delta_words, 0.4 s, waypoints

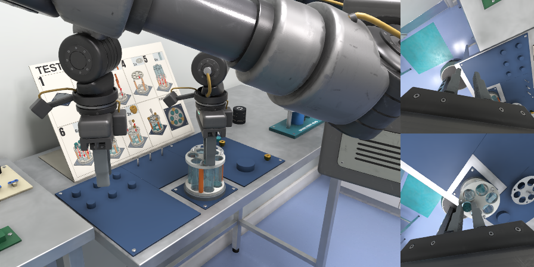R 25 408 767, 0 100 0, -14 0 99, 19. L -163 347 588, 0 100 0, -14 0 99, 29. Base. Camera 492, 0 42 91, 100 -1 0

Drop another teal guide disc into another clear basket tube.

R left 1 open 15 L right 0 B500500500
